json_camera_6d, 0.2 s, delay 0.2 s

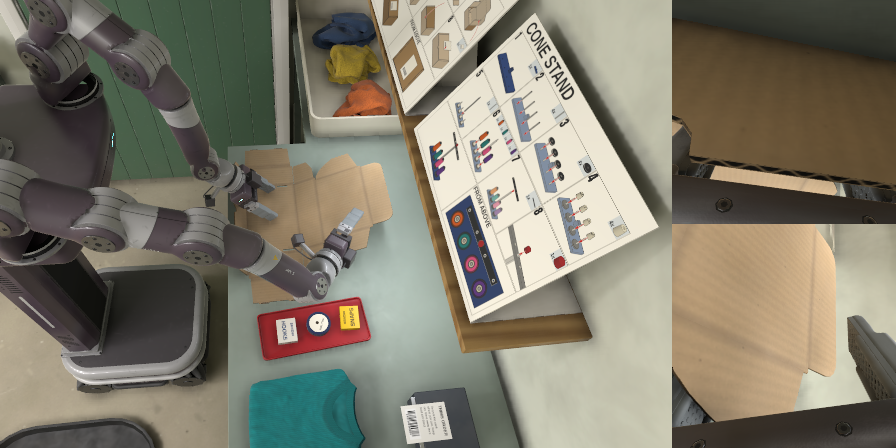R 41 12 1203, 44 -56 71, 18 -71 -68, 94. L -176 -59 1289, 58 37 72, -14 -83 54, 80. Base. Camera 1075, 7 -55 -83
{"right": {"position": [0.041, 0.012, 1.203], "rotation": [-0.881, -0.423, 0.212, 0.181, -0.715, -0.676], "gripper": 0.094}, "left": {"position": [-0.176, -0.059, 1.289], "rotation": [-0.800, 0.415, 0.433, -0.142, -0.832, 0.536], "gripper": 0.080}, "base": [0.000, 0.000, 0.000]}

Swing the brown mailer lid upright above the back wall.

{"right": {"position": [0.015, -0.020, 1.150], "rotation": [-0.923, -0.272, 0.273, -0.002, -0.705, -0.710], "gripper": 0.094}, "left": {"position": [-0.177, -0.055, 1.296], "rotation": [-0.809, 0.406, 0.424, -0.137, -0.833, 0.536], "gripper": 0.080}, "base": [0.000, 0.000, 0.000]}
